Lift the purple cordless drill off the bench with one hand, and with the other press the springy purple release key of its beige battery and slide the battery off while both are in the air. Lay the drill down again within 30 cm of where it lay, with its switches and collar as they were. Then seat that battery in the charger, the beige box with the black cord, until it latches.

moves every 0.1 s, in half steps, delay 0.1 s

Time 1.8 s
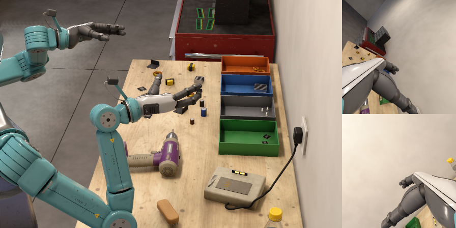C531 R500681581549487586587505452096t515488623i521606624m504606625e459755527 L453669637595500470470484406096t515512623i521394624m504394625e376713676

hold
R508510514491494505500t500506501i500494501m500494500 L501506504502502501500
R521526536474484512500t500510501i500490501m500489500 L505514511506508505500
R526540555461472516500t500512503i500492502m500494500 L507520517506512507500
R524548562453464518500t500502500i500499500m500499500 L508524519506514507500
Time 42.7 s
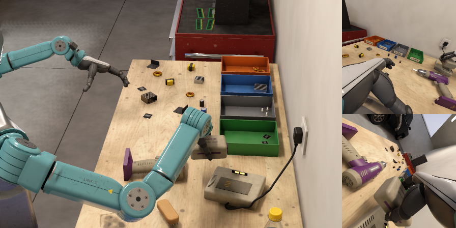C531 R527751604534593513501485599073t515502625i521596627m504585625e471735522 L439741684533563429416485448096t515533610i521373610m504373611e333726693

R579516421501544498500
R569526428501538498500
R555532440501532498500
R531524464
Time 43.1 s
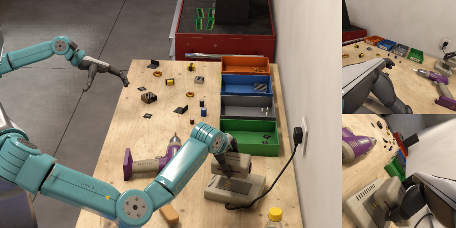C531 R541757589537593505528484595073t515503625i521596627m504585625e470736516 L439741684533563429416485448096t515533610i521373610m504373611e333726693

R511508488499506498500
hold
R498496501
hold
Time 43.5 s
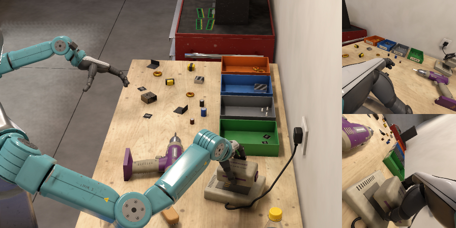C531 R543758587538592504531484594073t515503625i521596627m504585625e469736515 L439741684533563429416485448096t515533610i521373610m504373611e333726693

R499506502498502501500
R500522508497502503500
R500532508497502505500
R499530504
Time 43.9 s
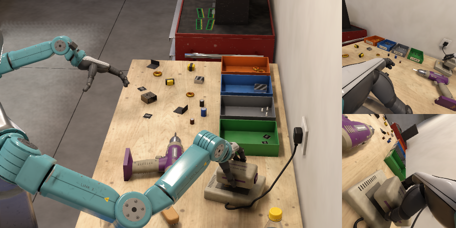C531 R543762588536593502532486594073t515503625i521596627m504585625e469737517 L439741684533563429416485448096t515533610i521373610m504373611e333726693

R498522501t503542493i499488502m500493499
R498514501
R500512500
R500510500
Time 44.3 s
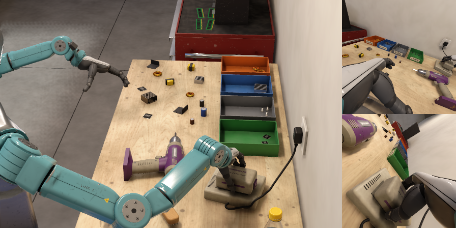C531 R543766588536593502532486594073t515504625i520597627m504586625e469738517 L439741684533563429416485448096t515533610i521373610m504373611e333726693

R500514500
R500520500
R501522502
R502522501
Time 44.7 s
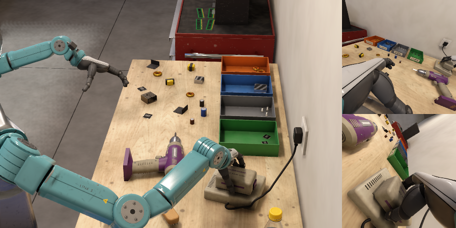C531 R542766588537593502532485593073t515503625i520597627m504586625e468739517 L439740684533563430416485448096t515533610i521373610m504373611e333725693

R502516501t503540494i500488502m500491500
R502508501
R502500501
R502492501t503541493m500492499
R502488501
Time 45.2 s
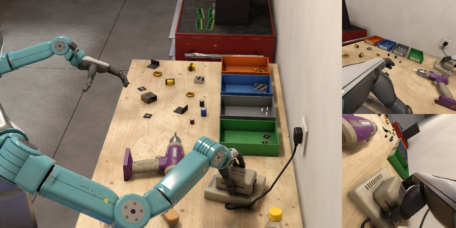C531 R543766588536593501533486594073t515503625i520598627m504585626e469738517 L439741684533563429416485448096t515533610i521373610m504373611e333726693

hold
L498498501
R498490501
hold
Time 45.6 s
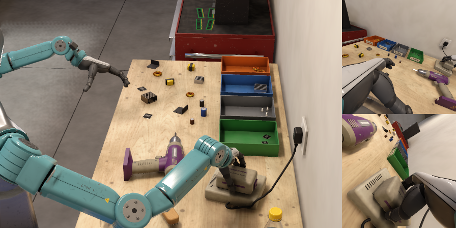C531 R543765588536593501532486594073t515503625i520598627m504586626e469738517 L439741684533563429416485448096t515533610i521373610m504373611e333725693

hold
hold
R498502499t501531497i500491502m500494499
R498506499t500511500i500497501m500498500
R500504500t500499500i500501500m500501500
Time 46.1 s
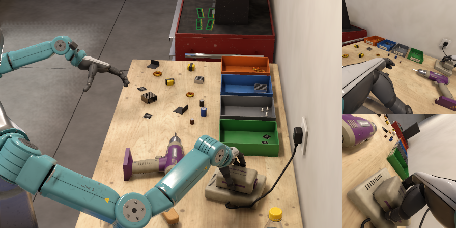C531 R543766588536593501532486594073t515503625i521597627m504586626e469738517 L439740684533563429416485448096t515533610i521373610m504373611e333725693

R500502500t500499500i500502500m500501500
Rt500499500m500502500
Rt500499500m500503500
Rt500494500i500502500m500507500
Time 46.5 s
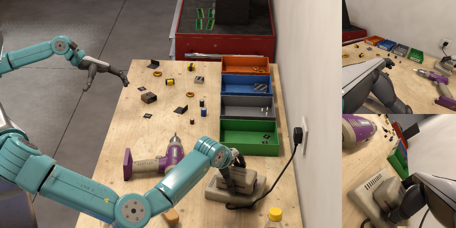C531 R543766588536593502532486594078t515500624i521599626m504588626e469738517 L439740684533563429416485448096t515533610i521373610m504373611e333725693

Rt500489499i500504499m500516500
Rt500490499i500504499
R498496501i500504498m500509499
R496478499t500499500
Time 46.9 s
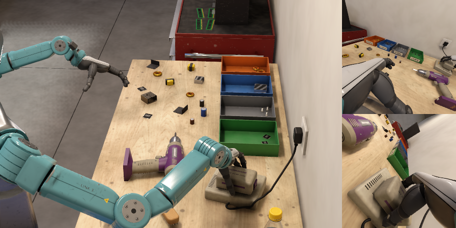C531 R543766588536593501532486594096t515490624i521603625m504603626e469738517 L439741684533563429416485448096t515533610i521373610m504373611e333726693

R492454500
R487428500
R485410498
R483400499
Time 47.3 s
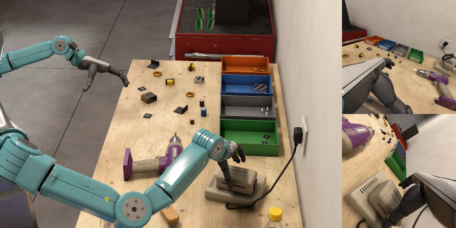C531 R541755588536593502532486594096t515490624i521601626m504604625e471734516 L439741684533563429416485448096t515533610i521373610m504373611e333725693

R485406498
R489440499
R496478501i501504499
Ri501503499
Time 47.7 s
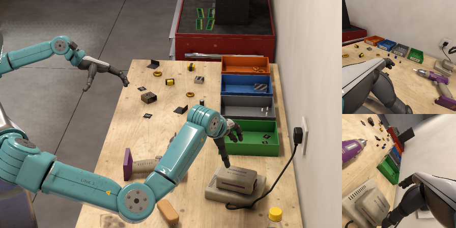C531 R538739588536593501532486594096t515490624i521601626m504604625e473729517 L439740684533563429416485448096t515533610i521373610m504373611e333725693

hold
R500500500
hold
hold
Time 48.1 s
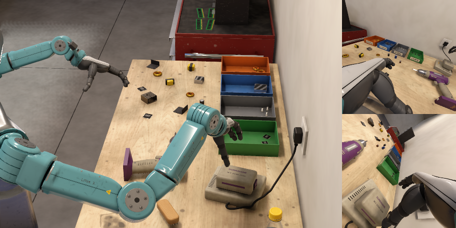C531 R538739588536593501532486594096t515490624i521604625m504604625e473729517 L439741684533563429416485448096t515533610i521373610m504373611e333725693

R500500500
hold
hold
hold
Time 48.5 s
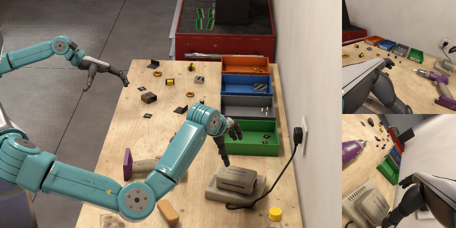C531 R538739588536593502532486594096t515490624i521604625m504604625e473729517 L439740684533563429416485448096t515533610i521373610m504373611e333725693

hold
hold
hold
hold
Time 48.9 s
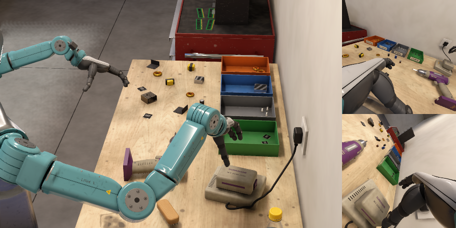C531 R538739588536593501532486594096t515490624i521604625m504604625e473729517 L439740684533563429416485448096t515533610i521373610m504373611e333725693

done
